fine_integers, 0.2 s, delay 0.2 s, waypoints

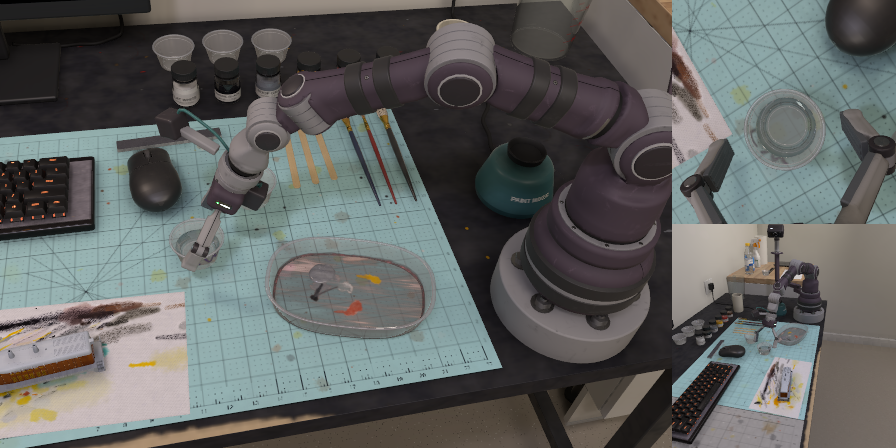R 382 193 44, 38 19 -91, 45 -89 0, 82. Camera -1 585 653, 32 -60 -74, -84 -53 7
38216,19267,4418,-28963,-6881,-6446,8197

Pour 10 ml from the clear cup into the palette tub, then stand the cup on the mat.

38926,19648,2718,-28975,-6843,-6343,8196
